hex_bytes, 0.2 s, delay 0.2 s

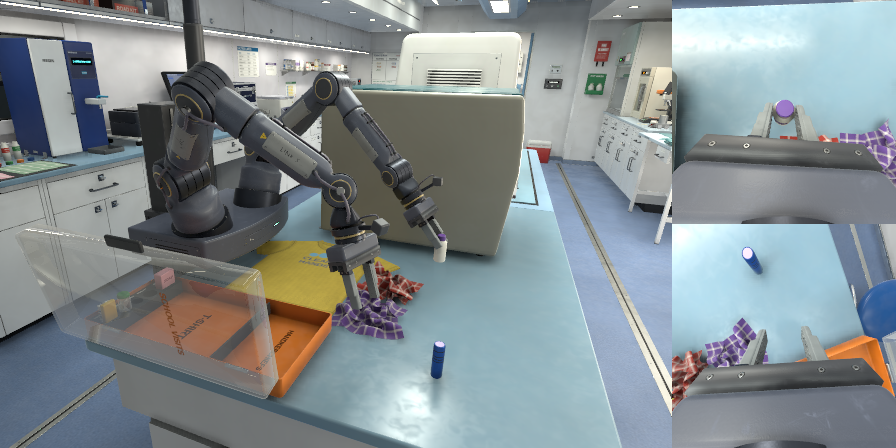R 66 431 749, 25 94 -21, -66 1 -75, 49. L 293 437 1067, 54 77 -35, -54 0 -84, 31. Base. Camera 579, 1 34 94, 100 -2 0

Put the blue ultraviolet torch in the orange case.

9A275F9368238227858BD800800800800800800C01800800800
